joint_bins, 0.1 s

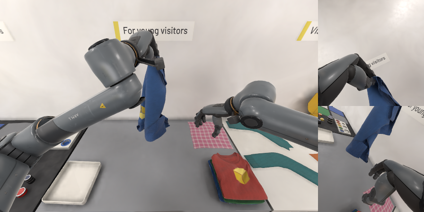R joints 37 87 -29 134 81 -59 24, 510 -193 1093, -1 0 -100, 81 58 -1, 57, tips 17 10 123, 27 84 125, 6 84 125, -16 84 121. L joints 61 45 -37 126 12 -75 72, 592 15 1355, 71 -32 -62, -65 1 -76, 0, tips 14 -39 123, 24 -51 125, 6 -53 125, -13 -48 121. Torso joints 694. Base. Head 0 35. Camera 138 0 1466, 82 0 -57, 0 -100 0

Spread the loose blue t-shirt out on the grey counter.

127 128 128 129 127 129 131 151 128 128 128 128 128 128 128 128 128 128 128 128 129 127 127 128 127 126 129 0 128 128 128 128 128 128 128 128 128 128 128 128 128 128 128 128 128 128
